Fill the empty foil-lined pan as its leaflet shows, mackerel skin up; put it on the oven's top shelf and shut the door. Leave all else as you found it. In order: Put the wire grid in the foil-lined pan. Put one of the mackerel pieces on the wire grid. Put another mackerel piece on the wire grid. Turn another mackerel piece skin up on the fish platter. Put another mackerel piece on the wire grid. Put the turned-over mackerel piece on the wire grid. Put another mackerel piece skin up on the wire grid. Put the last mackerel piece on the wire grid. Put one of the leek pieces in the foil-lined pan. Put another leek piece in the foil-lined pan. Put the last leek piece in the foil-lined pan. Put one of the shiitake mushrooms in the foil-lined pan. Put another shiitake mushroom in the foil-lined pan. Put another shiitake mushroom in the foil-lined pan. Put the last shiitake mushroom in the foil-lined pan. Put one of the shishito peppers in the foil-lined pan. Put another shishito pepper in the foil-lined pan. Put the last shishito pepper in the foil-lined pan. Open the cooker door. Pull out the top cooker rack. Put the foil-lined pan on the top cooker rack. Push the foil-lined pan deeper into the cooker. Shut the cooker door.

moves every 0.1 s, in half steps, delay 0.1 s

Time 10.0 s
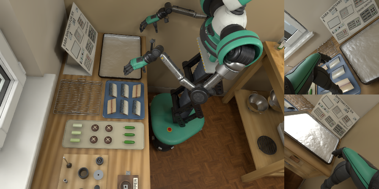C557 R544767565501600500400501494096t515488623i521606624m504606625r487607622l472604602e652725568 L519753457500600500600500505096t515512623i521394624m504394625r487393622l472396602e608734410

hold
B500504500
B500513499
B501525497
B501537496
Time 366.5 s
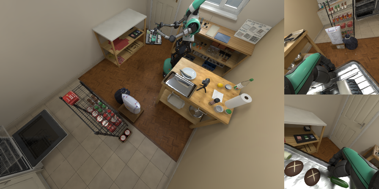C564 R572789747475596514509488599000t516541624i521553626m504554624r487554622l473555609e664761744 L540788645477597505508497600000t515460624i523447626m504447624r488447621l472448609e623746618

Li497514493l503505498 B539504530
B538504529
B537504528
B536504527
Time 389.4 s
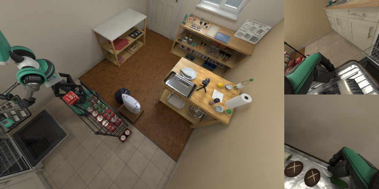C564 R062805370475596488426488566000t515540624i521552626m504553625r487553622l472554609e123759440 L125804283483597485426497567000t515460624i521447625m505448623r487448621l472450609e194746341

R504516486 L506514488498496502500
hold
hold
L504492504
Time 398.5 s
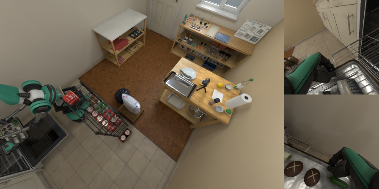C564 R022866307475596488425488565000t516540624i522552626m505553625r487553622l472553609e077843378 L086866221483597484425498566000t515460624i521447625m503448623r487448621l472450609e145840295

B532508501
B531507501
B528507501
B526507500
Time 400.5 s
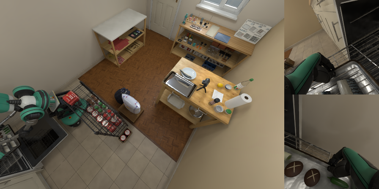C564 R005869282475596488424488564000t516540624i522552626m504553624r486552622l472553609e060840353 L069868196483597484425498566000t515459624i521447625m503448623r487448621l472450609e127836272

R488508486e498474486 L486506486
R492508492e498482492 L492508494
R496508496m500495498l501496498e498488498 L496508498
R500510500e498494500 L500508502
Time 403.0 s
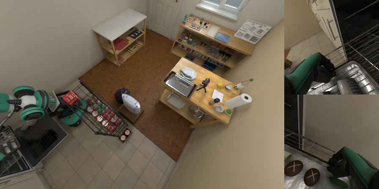C564 R001875279474596487424488564000t516539624i523552626m504553625r487553622l473554609e057834351 L066874193482597484425498567000t515461624i521447626m503447624r487448622l472449609e123829271

Rt500499500i500502500m500502500r500502500l499502500 Lt500501500i499498500m500498500r500498500l500499499
Rt500498500i500502500m500502500r500502500l499503500 Lt500501500i500498500m500498500r500497500l500497500
Rt499495499i500507499m500505500r500507500l500506500 Lt500502500i500498500m500497500
Rt499494500m500505501r501508499l500507500 Lm500499500
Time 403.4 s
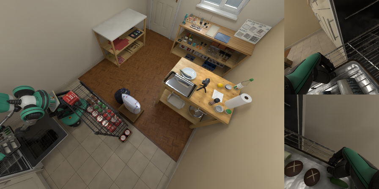C564 R001875279474596488424488564004t516537624i522555626m504556625r487556622l472557609e057833350 L066874193483597484425498566003t515462624i521444626m503445624r487445622l472447609e123829271

Rt499496500i499505499r501505499l500506500 Lt500502500
Ri499502500m500502500l500503500
R500496500 L500496500t500502500m500501500
R502482502m500501500 L500482502
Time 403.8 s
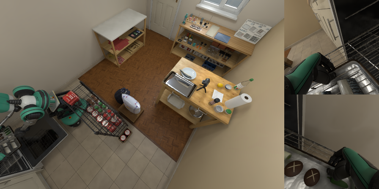C564 R001875279474596488424488564013t515533624i521561625m504560625r488562621l472564609e057833350 L066874193483597484425498566005t515463624i521443626m503444624r487444622l472446609e123829271

R504464502e482488508 L502466504t500502500
R508450510e474490516 L510448512i500499500m500499500r500497500l500497500
R512444520500498500500t500497500i500504500m500504500r500504500l500504500 L516442522t500502500i500497500m500496501r500495500l500492500
R514450532500490502500t500491500i500509500m500509500r500509500l500509500 L517450540498510498500t500508500i500491500m500490501r500491500l500488500
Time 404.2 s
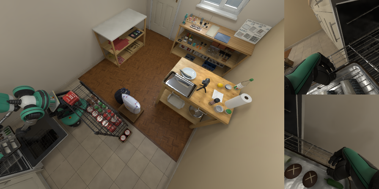C564 R002868280474596488424488564015t515532624i521561625m504561625r488562621l472564609e054832352 L067867195482597484425498566007t515465624i521443626m503444624r487442622l472444609e124831271

R511460542500482506500t500486500i500514500m500514500r500514500l500512500 L515464558498520496500t500513500i500486500m500486501r501491500l500486500
R505478546502474512500t500487500i500513500m500513500r500512500l500512500 L511482572496530494500t500516501i500483500m501485501r501486500l500483500
R501488542502470514500r500508500l500508500 L507492576496536492500t500517501i500483500m501484501r500483500l499484500
R497496540502466514500t500496500 L505500578496540492500t500518500i500483500m500482500r500480500l501484500
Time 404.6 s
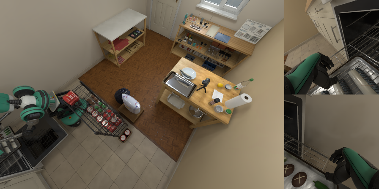C564 R004861288471594484417483553044t515518624i521576625m504577625r488577621l472578609e048837363 L070861207482597484436501577038t515480625i521426626m504427625r488428622l472424609e130842274

R497496540500466514500 L503500576496540492500t500518500i500483500m500481500r500481500l501486499
R495498540500466516500 L503500576496538492500t500518500i500483500m500481500r500484500l501487497
R495498540500466516500e475504590 L503500576496538492500t500517499i500484499m500482500r500486500l500488495
R495498540502464514500 L503500576496538492500t500512497i500489498r500487500l499489494
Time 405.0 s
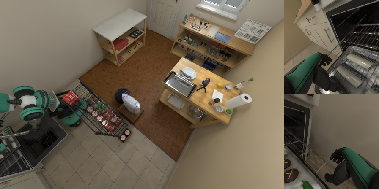C564 R003861295466591476409474532048t515516624i521578625m504578625r488579621l472580609e043842380 L071861222484598485459507591086t515504625i521402626m504403626r488404622l472405607e139853279

R495496542502464514500 L503500576496538492500t500506498m500494499e544526511
R495498542500466514500 L503500576496538492500
R495498540500466514500 L503500576496538492500m500499500
R493496540500466514500 L503500574496538492500
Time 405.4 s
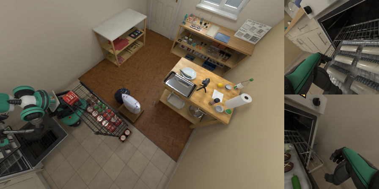C564 R002860303463588468407464508048t515516624i521578625m504578625r488579621l472580609e039841399 L072861238485598486485512598096t515512623i521398625m504394625r488394622l472399604e148859282

R493496540500466516500 L503500576496538492500
R495496540500466516500 L505500576496538492500
R495498540500466514500 L505500576496538494500
R496498532500472510500 L503500574496538494500
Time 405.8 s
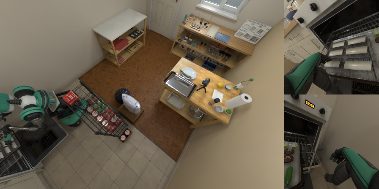C564 R001860311463584460412454486048t515516624i521578625m504578625r488579621l472580609e038836418 L073861253487598486513515598096t515512623i521398626m504394625r488394622l472399604e154862284

R498498522500480508500 L503500574496538492500e524506498
R500498512500490504500 L503500576496538492500e522504496
L503502576496538492500
L503504570496538492500
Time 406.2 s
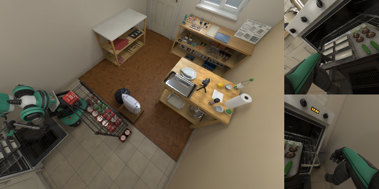C564 R001860315464582455417450475048t515516624i521578625m504578625r488579621l472580609e038830428 L073861267488598486536517592096t515512623i521398626m504394625r488394622l472399604e160864285

L501514562496538492500
L499542548498528494500
L498570534500518498500
L496580514
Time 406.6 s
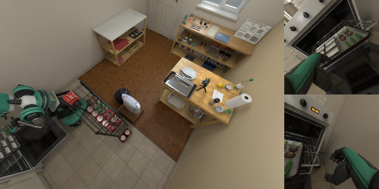C564 R001859315464582455417450476048t515516624i521578625m504578625r488579621l472580609e039830429 L074867280490598486559517579096t515512623i521398626m504394625r488394622l472399604e164865286

L496574500e534502502
L496546496500500500500
hold
hold
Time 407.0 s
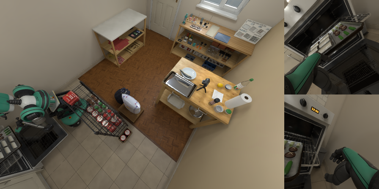C564 R001860315464582455417451476048t515516624i521578625m504578625r488579621l472580609e039830429 L073879281490598486561517577096t515512623i521398626m504394625r488394622l472399604e171866287

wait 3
R500500498 L500500498
hold
hold
R500500500
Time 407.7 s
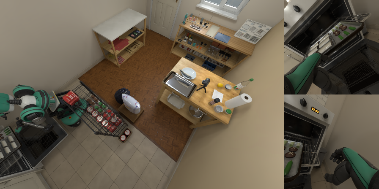C564 R001860315464582455417451476048t515516624i521578625m504578625r488579621l472580609e038830428 L073879281490598486561517577096t515512623i521398625m504394625r488394622l472399604e171866287

hold
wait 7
R510502506500498504500e500492508 L490498490498500502500
R520506514498496508500 L480496480
R532510522496494514500 L476496474496500504500
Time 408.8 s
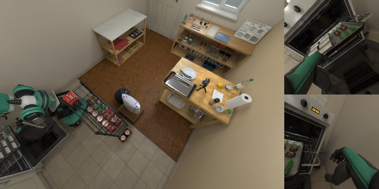C564 R002860315463581455418449475048t515516624i521578625m504578625r488579621l472580609e038829429 L071879279489598485561518577096t515512623i521398625m504394625r488394622l472398604e171866287

R542514529494494518500 L476496474496500504500
R548514531492492520500 L474498468494500506500
R548514531492492520500 L469500462494500506500
R548516531494492518500 L461502449492500508500
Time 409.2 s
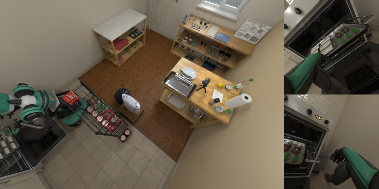C564 R010862321456574449426438474048t515516624i521578625m504578625r488579621l472580609e041828435 L066879273486597482560522576096t515512623i521398625m504396626r488394622l472398603e168865285

R548518531494492518500 L455504441490500508500m500496499
R546516533494492520500 L453506435490500508500l500498499e476488480
R546516531494492520500 L451506435490500508500m501496499e474486480
R546516531494492520500 L451506435490500510500e472486482
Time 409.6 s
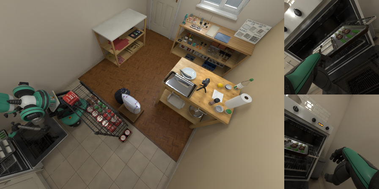C564 R019865327449565444437427473048t515516624i521578625m504578625r488579621l472580609e045827441 L056880261482595476559530575096t515512623i521398625m504395626r488394622l472397603e164863282

R548516531492490520500 L451506437490500510500e472486486
R546516533492492520500 L451506437490500510500m500497499
R546516531492492520500 L451506435490500508500m500497499
R546518531494492518500 L451506435490500508500
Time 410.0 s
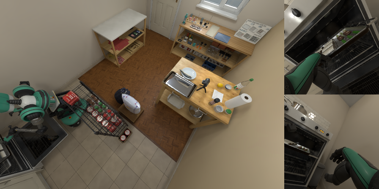C564 R028868333444555437449418474048t515516624i521578625m504578625r488579621l472580609e048827445 L046881248476592469557539572096t515512623i521398625m504395625r488394622l472396602e158860279

R546516531494492518500 L453506435490500510500
R546516531494492520500e506506504 L453504439490500510500m499496500
R546518531492492520500 L457504441490500508500
R544516531492492520500 L465504454492500506500
